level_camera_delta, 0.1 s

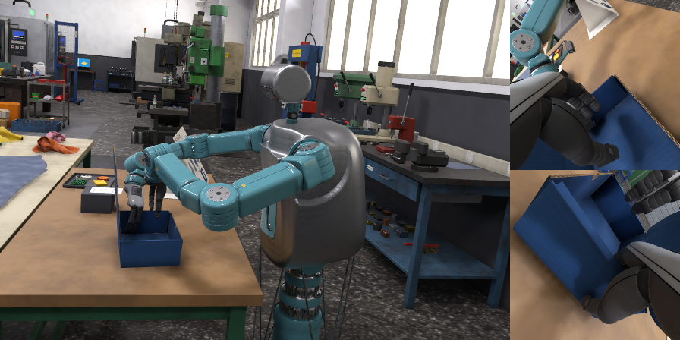R -363 545 1542, -19 98 -7, 32 0 -95, 7, tips 16 39 122, 21 62 125, 4 62 125. L -265 452 1457, -1 100 5, 29 5 -95, 54, tips 15 -12 124, 21 -81 125, 4 -81 126. Base. Camera 577, 2 20 98, 100 -9 0

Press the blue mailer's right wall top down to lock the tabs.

R500500500500500500493t503512496i499489496m500493497 L493506539504500502500t500499500i500500500m500501500 B500500500
